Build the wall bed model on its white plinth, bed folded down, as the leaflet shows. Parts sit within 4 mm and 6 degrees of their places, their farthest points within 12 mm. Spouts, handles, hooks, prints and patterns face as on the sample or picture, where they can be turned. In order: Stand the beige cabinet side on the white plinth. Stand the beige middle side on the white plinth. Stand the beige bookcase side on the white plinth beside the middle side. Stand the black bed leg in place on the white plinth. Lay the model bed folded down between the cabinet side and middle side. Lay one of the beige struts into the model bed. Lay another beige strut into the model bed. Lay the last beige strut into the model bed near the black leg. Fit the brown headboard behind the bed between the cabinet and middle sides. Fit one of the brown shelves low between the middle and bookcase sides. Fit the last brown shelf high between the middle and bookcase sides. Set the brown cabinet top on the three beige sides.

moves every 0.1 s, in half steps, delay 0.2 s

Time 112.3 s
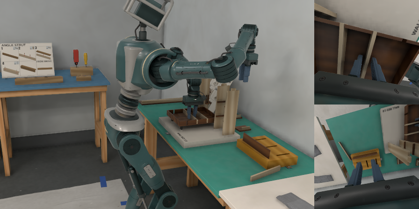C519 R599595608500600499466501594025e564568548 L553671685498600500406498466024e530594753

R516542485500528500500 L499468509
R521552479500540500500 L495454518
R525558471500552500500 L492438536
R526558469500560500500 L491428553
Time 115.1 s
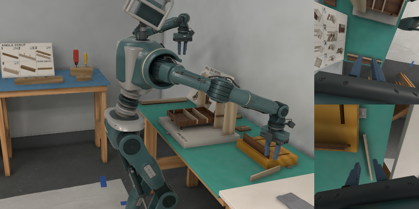C519 R628670566499600499559500419034e561587544 L541595762499600500406499466024e475567783

hold
R500502500
hold
hold
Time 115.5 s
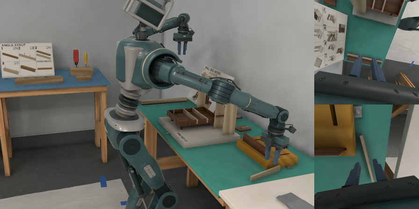C519 R628674566499600499555500416034e563589545 L541595762499600500406499466024e475567783

R500506500
R500516500
R502530499500498500500
R500542500
R500546500
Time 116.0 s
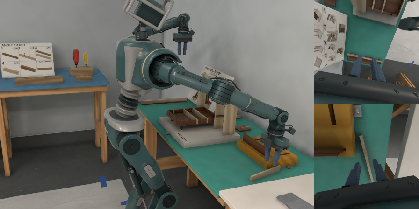C519 R628676566499600499555500416034e563590545 L541595762499600500406499466024e475567783

R500544500
R502534499
R501522502
R500510500
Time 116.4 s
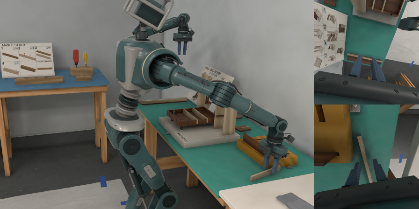C519 R628686566499600499556500417034e565594549 L541595762499600500406499466024e475567783

R500504500
hold
R500500500500500500467
hold
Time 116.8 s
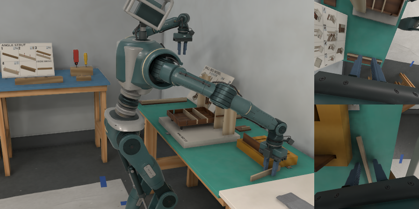C519 R628687566499600499556500417034e566595549 L541595762499600500406499466024e475567783

hold
hold
hold
hold
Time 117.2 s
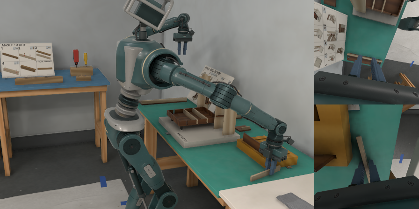C519 R628687566499600499556500417009e566595549 L541595762499600500406499466024e475567783

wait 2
R500492500
R499480502
R495458506
R493440511
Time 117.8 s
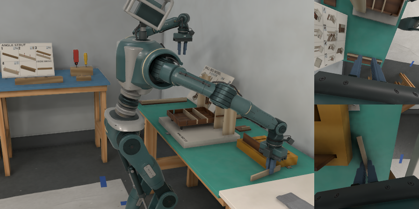C519 R628686566499600499556500417007e566594549 L541595762499600500406499466024e475567783

R487418521
R482404529500498500500
R471404540500496500500
R460414552501492502500
